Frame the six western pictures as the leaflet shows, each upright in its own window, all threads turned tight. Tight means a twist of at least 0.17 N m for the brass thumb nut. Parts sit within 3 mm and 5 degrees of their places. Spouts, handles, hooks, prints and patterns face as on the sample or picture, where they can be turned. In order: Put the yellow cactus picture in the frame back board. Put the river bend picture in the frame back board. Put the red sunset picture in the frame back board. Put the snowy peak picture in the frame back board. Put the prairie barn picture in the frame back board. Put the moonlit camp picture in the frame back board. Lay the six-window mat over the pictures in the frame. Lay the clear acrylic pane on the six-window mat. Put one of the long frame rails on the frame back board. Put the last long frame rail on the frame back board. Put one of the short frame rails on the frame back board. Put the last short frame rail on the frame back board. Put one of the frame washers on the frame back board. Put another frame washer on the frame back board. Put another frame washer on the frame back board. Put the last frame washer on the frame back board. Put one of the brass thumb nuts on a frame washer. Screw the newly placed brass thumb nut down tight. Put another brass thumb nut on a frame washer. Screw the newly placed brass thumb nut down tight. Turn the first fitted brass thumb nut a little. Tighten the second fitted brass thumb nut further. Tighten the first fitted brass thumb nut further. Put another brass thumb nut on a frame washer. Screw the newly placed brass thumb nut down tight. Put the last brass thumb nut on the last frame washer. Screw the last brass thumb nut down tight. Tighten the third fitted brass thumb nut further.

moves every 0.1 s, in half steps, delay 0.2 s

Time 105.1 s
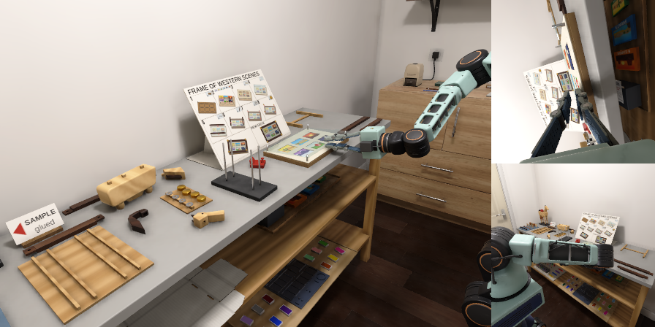C524 R572606524426521564515598486013e686548524

R510508490495500495500
R512504490
R516494489
R516472489
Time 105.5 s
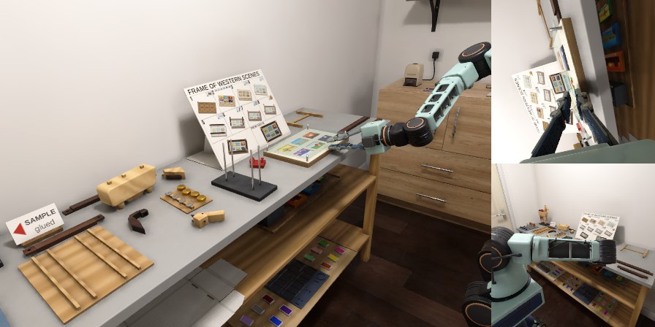C524 R574606522429532562524595478013e687544525

R520454496496500499533
R543458520487494494500e572444517
R570472548476490492500e623424517
R592480564469488490500
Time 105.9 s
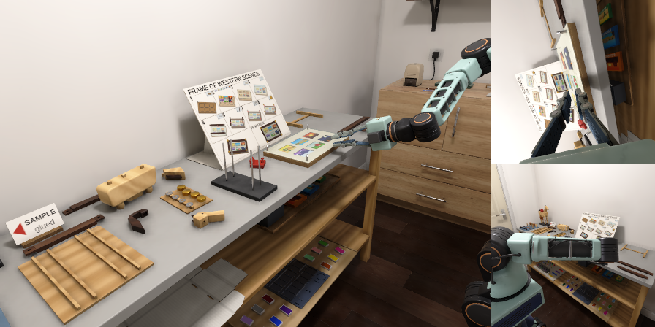C524 R578601520429533562524594477016e690540526

R598484567469486486500
R603488570470486481500
R605492571470486479500
R608492573472488479500
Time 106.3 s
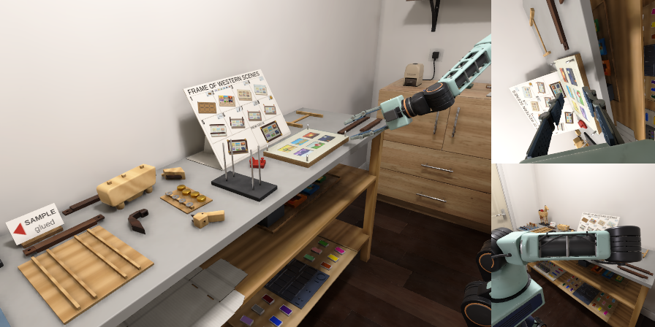C524 R596596532427550547534586462046e718519527

R605494571473490477500
R605498571477490474500
R603498572479492474500
R606498575480494471500
